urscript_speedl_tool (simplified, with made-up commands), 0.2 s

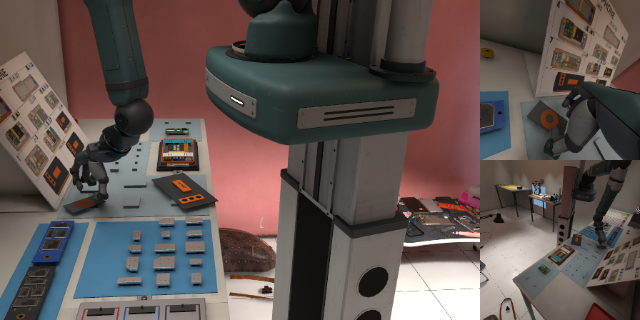R -318 504 1003, -13 99 -11, -74 -2 68, 30, tips 16 16 107, 16 78 107, 6 44 73. Base. Camera 527, 1 38 93, 100 -3 0

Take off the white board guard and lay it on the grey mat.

speedl(in_tool([-0.182, 0.039, -0.075, -0.04, -0.03, 0.49]), a=5)
rq_move(176)
set_thumb([0.000, 0.000, 0.000])
set_index([0.000, 0.000, 0.000])
set_middle([0.000, 0.000, 0.000])
set_base([0.000, 0.000, 0.00])
